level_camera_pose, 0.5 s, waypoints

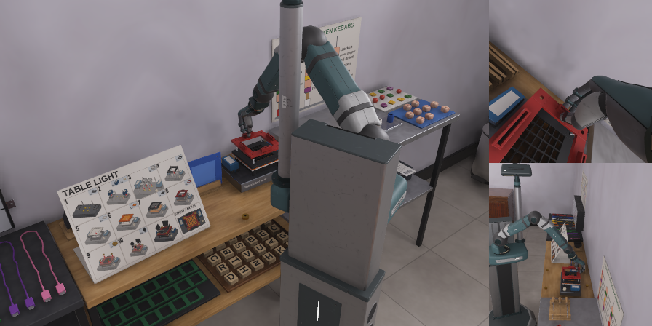R -16 874 1580, 4 100 -1, -52 3 85, 5, tips 16 36 124, 23 55 125, 4 57 125. Base. Camera 1033, -2 54 84, 100 3 0
R496718645504600499448503585005t500500500i500500500m500500500 B500500500

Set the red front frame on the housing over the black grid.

R496721646506600497448506585000t506528487i497484493m500495498
